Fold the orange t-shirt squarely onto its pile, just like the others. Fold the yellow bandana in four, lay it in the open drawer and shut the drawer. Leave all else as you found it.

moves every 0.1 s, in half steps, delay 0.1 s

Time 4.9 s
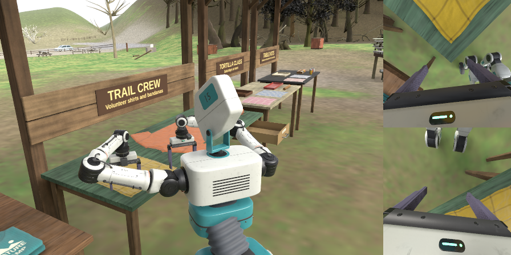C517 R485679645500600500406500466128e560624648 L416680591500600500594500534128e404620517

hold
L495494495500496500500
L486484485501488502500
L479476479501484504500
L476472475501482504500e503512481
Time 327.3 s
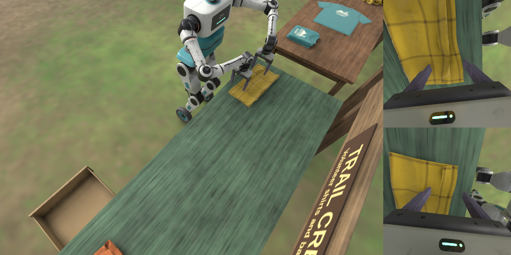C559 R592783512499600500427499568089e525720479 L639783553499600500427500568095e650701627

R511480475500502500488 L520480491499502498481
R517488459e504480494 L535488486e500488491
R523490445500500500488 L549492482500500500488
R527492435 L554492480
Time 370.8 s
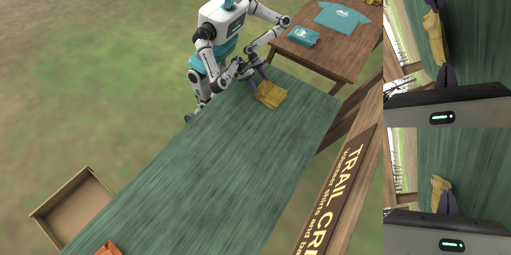C559 R623781493561560448455580539003e545730463 L648781523562560449454580538003e667711590

R489514509497500499500 L489512509499500498500
R494508505 L494508505
hold
hold
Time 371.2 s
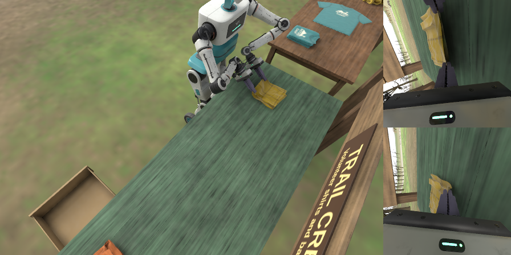C559 R621783494562559448455581538003e545732464 L646783524562559449455581538003e666713590

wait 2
R501496497 L502494499
R503490497503500501500 L505488498501500502500
R506480495503500503500 L508480494502500504500
R511470491504500505500e508474488 L510470493504500505500e511466506
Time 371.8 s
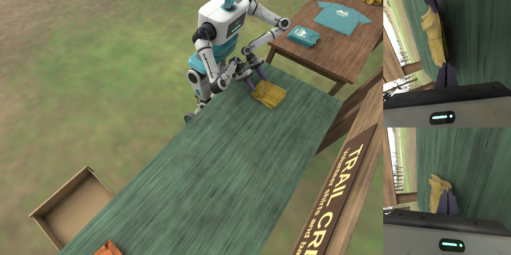C559 R622781494561560449454580539003e545730463 L647781524562560449454580539003e667711591

R512462488505500506500 L514462492505500506500e513456509
R512458488508500507500 L515458489506500508500
R513456490508500507500 L513456490508500507500
R513454490506500508500 L513456490508500507500
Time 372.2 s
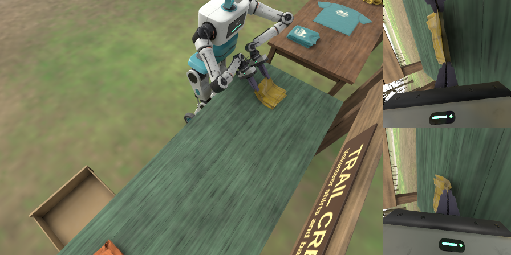C559 R625773492558566452450576542003e546723460 L649773521558565451450576542003e669701594

R513454490506500508500 L513456490506500508500
R511456491508500507500 L512454492506498508500
R509456491509500509500 L510454493506498508500
R509454491507500510500 L509454491509500509500
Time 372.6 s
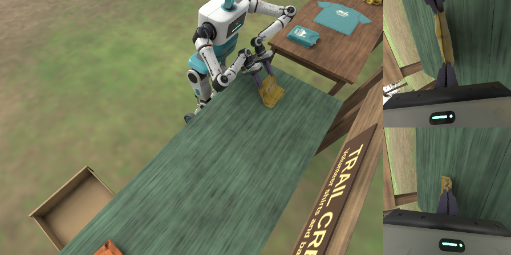C559 R627763490554572456445570546003e548717458 L652762519554572455445570545003e671693597

R509454491507500510500 L509456491509500509500
R507454492509500509500 L510454493509500509500e501460511
R507454492509500509500 L510454493509500509500e501460513
R507454492507502510500 L508454494509500509500e501466513
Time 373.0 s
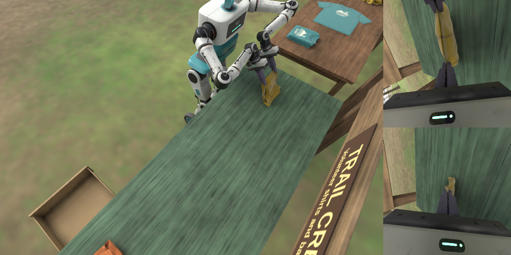C559 R629752488548579461440562550003e550710457 L654752518548578460440562550003e671685600

R508454494507502510500 L508454494509500509500e500472509
R506454495509500509500 L506454495509500509500e499474507
R506452493509500509500e510462498 L506452495509500509500e498474505
R505454496509500509500e510452498 L505452496509500509500e497476503
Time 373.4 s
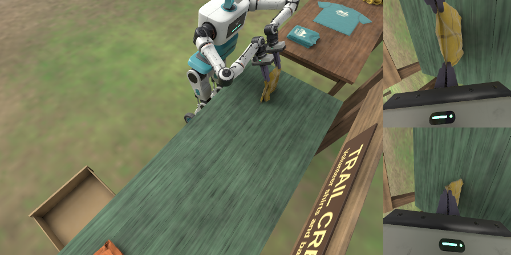C559 R631742487542584466435554554003e553703457 L655742516542584465436554554003e671679601

R504458498507500510500e508446499 L504458498507500510500e495474502
R504464498506500508500e504448500 L504464498506500508500e496480500
R503474497504500505500e501462497 L503474497504500505500
R501484497503500503500e499474498 L501486497503500503500e499496498
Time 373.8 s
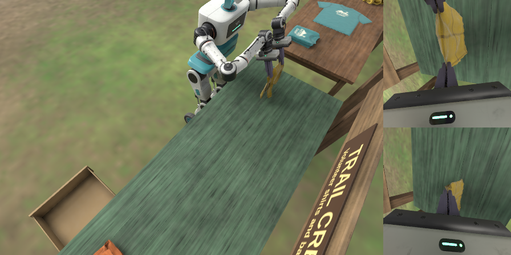C559 R632733486536588470432547557003e554692457 L656733516536588470432547556003e670675601

Re500486500 L502494499e497494499
R500498500 Le500500500
hold
hold
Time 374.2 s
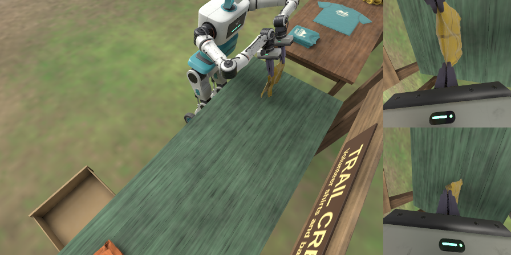C559 R632732486535589471432546557003e554690457 L657732516535589471432546557003e670674601

hold
hold
hold
hold
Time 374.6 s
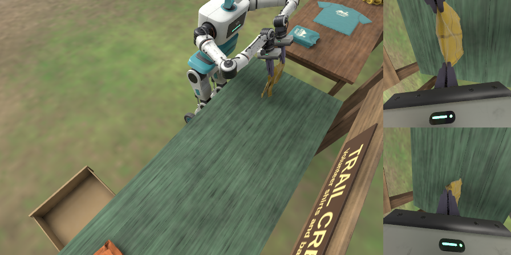C559 R632732486535589471432546557003e554690457 L657732516535589471432546557003e670674601

hold
hold
hold
hold
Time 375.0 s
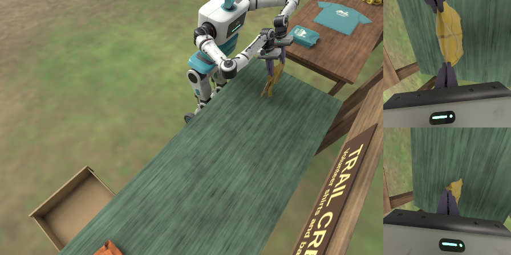C559 R632732486535589471432546557003e554691457 L657732516535589471432546557003e670675601

hold
hold
hold
hold
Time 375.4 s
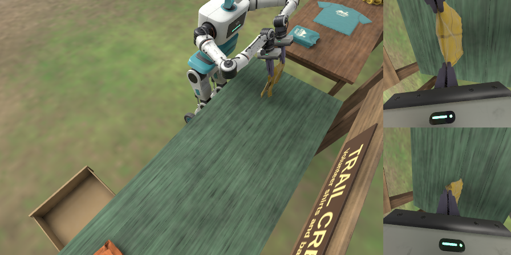C559 R632732486535589471432546557003e554691457 L657732516535589471432546557003e670675601

hold
hold
hold
hold
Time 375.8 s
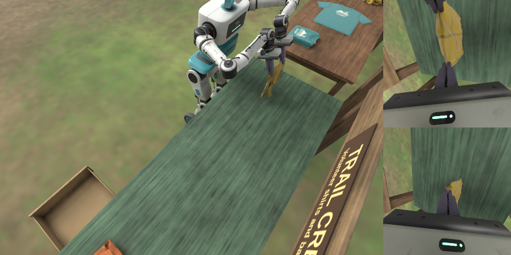C559 R632732486535589471432546557003e554691457 L657732516535589471432546557003e670675601

hold
B499500497
B498500491
L498498501 B496500483
B495500476
